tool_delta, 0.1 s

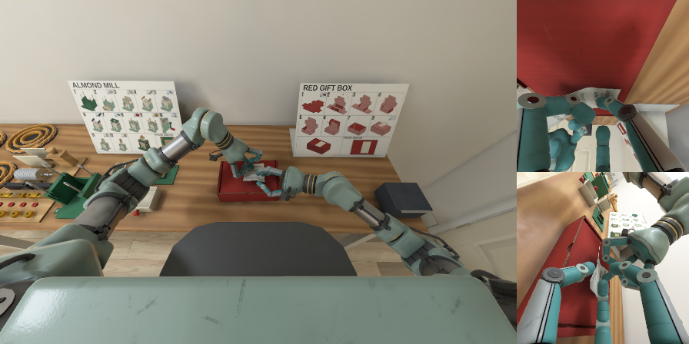R 10 501 327, -90 28 34, 15 -53 83, 25, tips 0 -22 146, 17 10 147, -17 10 147. L -27 530 394, 50 87 1, -46 25 85, 11, tips 0 -2 146, 17 -10 108, -17 -9 108. Base. Head 0 55. Camera 616, 0 82 57, 100 0 0

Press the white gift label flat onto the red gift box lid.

R500488493500500500499t500501500i500500500m500500500 L503502505499501500509t500519508i500500501m500500500 B500500500
